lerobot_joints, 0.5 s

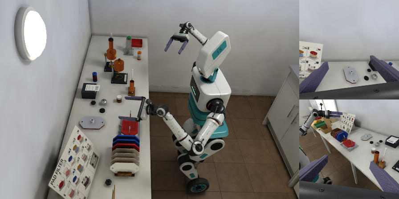R joints 92 131 -54 109 -24 91 -30, 228 -407 390, 56 67 -50, 62 -73 -28, 128. L joints 68 48 -41 104 59 -54 42, 660 178 356, 85 -45 -29, -34 -87 36, 128. Torso joints 311. Base. Camera 755 1380 1553, -15 -72 -68, -99 14 7
{"right_j1.pos": 92.0, "right_j2.pos": 130.6, "right_j3.pos": -54.3, "right_j4.pos": 109.3, "right_j5.pos": -23.7, "right_j6.pos": 91.3, "right_j7.pos": -30.0, "right_grip.pos": 100, "left_j1.pos": 67.8, "left_j2.pos": 48.3, "left_j3.pos": -41.4, "left_j4.pos": 104.2, "left_j5.pos": 58.9, "left_j6.pos": -53.8, "left_j7.pos": 41.8, "left_grip.pos": 100, "t1.pos": 311.3, "forward.pos": 0.0, "left.pos": 0.0, "turn_left.pos": 0.0}

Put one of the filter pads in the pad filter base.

{"right_j1.pos": 92.0, "right_j2.pos": 130.6, "right_j3.pos": -54.2, "right_j4.pos": 109.2, "right_j5.pos": -23.7, "right_j6.pos": 91.3, "right_j7.pos": -30.0, "right_grip.pos": 100, "left_j1.pos": 74.5, "left_j2.pos": 46.5, "left_j3.pos": -42.0, "left_j4.pos": 93.5, "left_j5.pos": 62.8, "left_j6.pos": -82.4, "left_j7.pos": 29.7, "left_grip.pos": 100, "t1.pos": 311.3, "forward.pos": -0.1, "left.pos": -0.1, "turn_left.pos": 0.0}
